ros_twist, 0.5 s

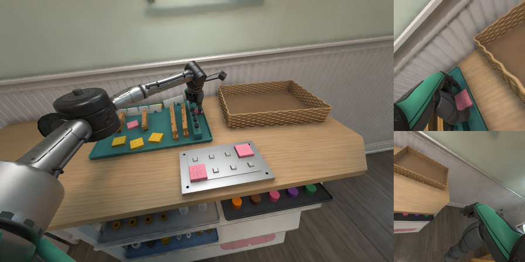R 444 -358 293, 0 0 -100, 100 0 0, 96, tips 15 -12 123, 21 106 124, 4 106 125, -13 107 122, -28 104 102. L 731 287 38, 2 2 -100, -86 -51 -2, 37, tips 15 -11 124, 15 -82 126, 6 -44 74, -10 -41 66, -22 -39 60. Base. Head 23 29. Camera 167 35 389, 70 34 -63, 38 -92 -7

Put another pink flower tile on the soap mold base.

right_twist: {linear: {x: 0.000, y: 0.000, z: 0.000}, angular: {x: 0.00, y: 0.00, z: 0.00}}
right_gripper: {position: 0.096}
right_thumb: {thumb_x: 0.000, thumb_y: 0.000, thumb_z: 0.000}
right_index: {index_x: 0.000, index_y: 0.000, index_z: 0.000}
right_middle: {middle_x: 0.000, middle_y: 0.000, middle_z: 0.000}
right_ring: {ring_x: 0.000, ring_y: 0.000, ring_z: 0.000}
right_little: {little_x: 0.000, little_y: 0.000, little_z: 0.000}
left_twist: {linear: {x: 0.000, y: 0.001, z: -0.032}, angular: {x: 0.00, y: 0.00, z: 0.00}}
left_gripper: {position: 0.037}
left_thumb: {thumb_x: 0.000, thumb_y: 0.000, thumb_z: 0.000}
left_index: {index_x: 0.000, index_y: 0.000, index_z: 0.000}
left_middle: {middle_x: 0.000, middle_y: 0.000, middle_z: 0.000}
left_ring: {ring_x: 0.000, ring_y: 0.000, ring_z: 0.000}
left_little: {little_x: 0.000, little_y: 0.000, little_z: 0.000}
cmd_vel: {linear: {x: 0.000, y: 0.000}, angular: {z: 0.000}}
head: {pan: 0.00, tilt: 0.00}
